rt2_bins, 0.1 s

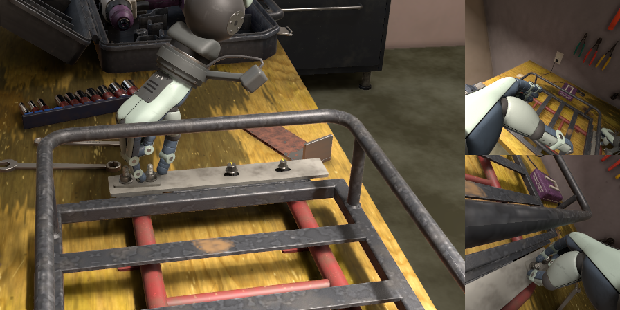R 670 -196 987, 0 0 -100, 100 3 0, 8, tips 13 25 105, 13 54 105, 6 37 59, -8 34 53. L 516 159 1352, 33 -78 -53, -86 -48 17, 81, tips 13 10 103, 18 -89 104, 3 -89 105, -11 -90 102. Camera 1046 505 1470, -50 -71 -50, -83 56 2

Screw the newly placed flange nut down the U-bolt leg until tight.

0 128 128 128 128 128 128 244 125 130 128 130 126 128 128 128 128 128 128 128 128 128 128 128 128 128 0 128 128 128 128 128 128 128 128 128 128 128 128
